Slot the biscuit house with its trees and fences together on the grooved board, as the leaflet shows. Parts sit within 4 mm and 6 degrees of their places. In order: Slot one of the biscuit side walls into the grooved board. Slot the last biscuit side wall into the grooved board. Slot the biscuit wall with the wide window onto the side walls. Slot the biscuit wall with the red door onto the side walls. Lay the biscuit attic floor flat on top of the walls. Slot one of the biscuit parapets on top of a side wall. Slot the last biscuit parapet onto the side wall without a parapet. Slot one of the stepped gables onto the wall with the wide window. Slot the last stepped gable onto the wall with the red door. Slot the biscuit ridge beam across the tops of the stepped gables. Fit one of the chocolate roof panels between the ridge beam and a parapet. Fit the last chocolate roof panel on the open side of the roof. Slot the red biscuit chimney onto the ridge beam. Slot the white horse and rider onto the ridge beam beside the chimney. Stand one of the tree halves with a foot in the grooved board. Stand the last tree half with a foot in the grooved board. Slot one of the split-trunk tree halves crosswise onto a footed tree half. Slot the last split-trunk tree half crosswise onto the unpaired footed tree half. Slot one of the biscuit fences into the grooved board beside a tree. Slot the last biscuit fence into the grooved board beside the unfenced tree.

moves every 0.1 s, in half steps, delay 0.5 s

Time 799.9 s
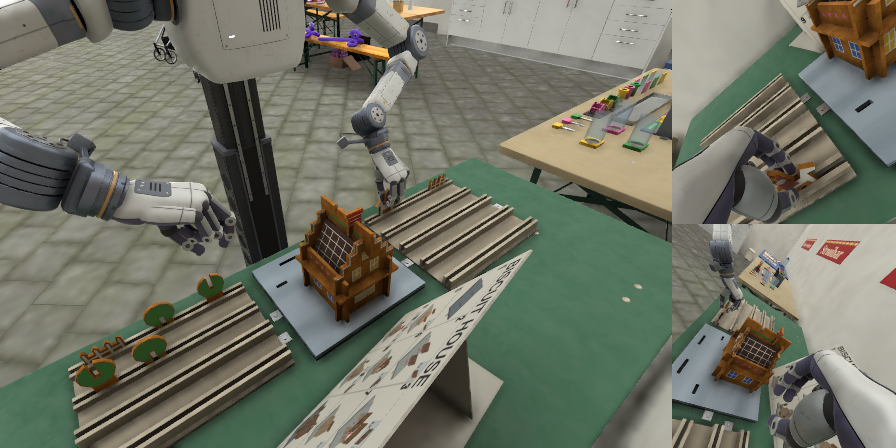C539 R451589346521597508590477536021t515528625i523565626m506565625r490541566l479539559e351530370 L531644449500600501440499580012t515468624i524440626m507440625r490459566l479461559e552567538

Lt502486495i498505497m499505496r500500497l500500497
Lt502481493i498506497m499506496
L500498500t502483494i498507497r500500497
L500492500i498508497m500508496r500500497l501499498e507494497
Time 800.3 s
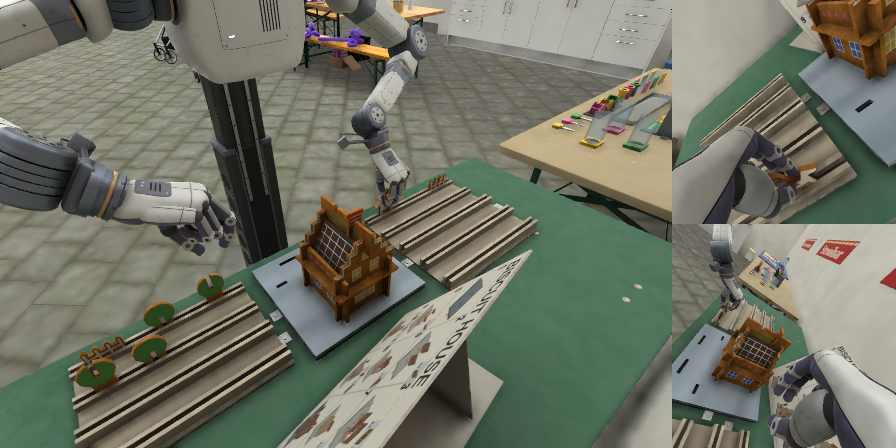C539 R451589346521597508590477536021t515528625i523565626m506565625r490541566l479539559e351530370 L531644448500600500440499580004t515465625i524446626m507445626r490459566l479461559e552567538

L500476500l501499498e513486499
L500458500r500500497l501499498
L498438500l500500498
L497424495r500499497l500500498
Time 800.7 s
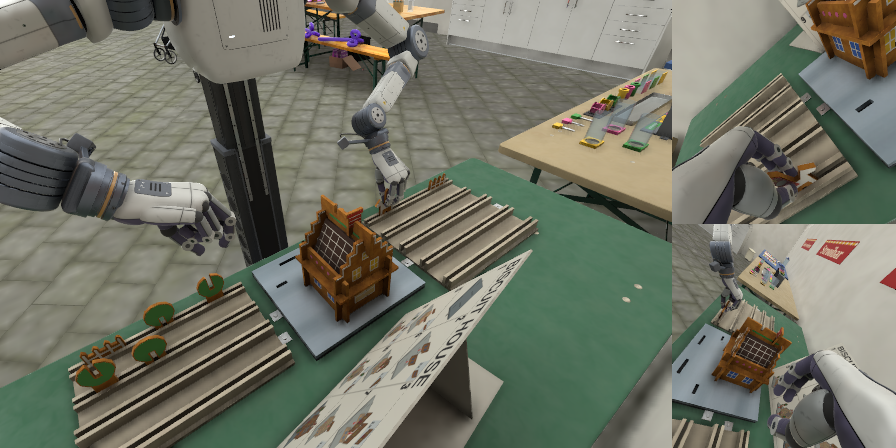C539 R451589346521597508590477536021t515528625i523565626m506565625r490541566l479539559e351530370 L531644449500600500440499580002t515463624i524446625m506446625r490459563l479461557e552567538

L493410486
L486402472r500499498l500499498
L478402454
L470410437500500500500r499499498e504538429
